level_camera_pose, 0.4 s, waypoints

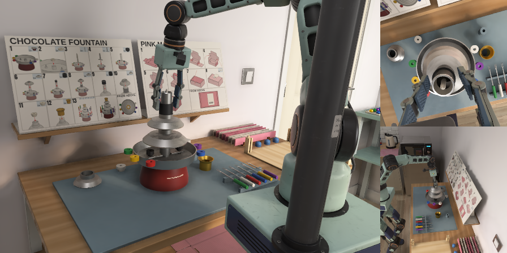R -66 226 997, -11 98 16, 82 0 58, 62. Base. Camera 1358, 1 29 96, 100 -5 0
R484556499489598516582500558062 B500500500

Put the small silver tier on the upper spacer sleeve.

R484553499489598516582500558062
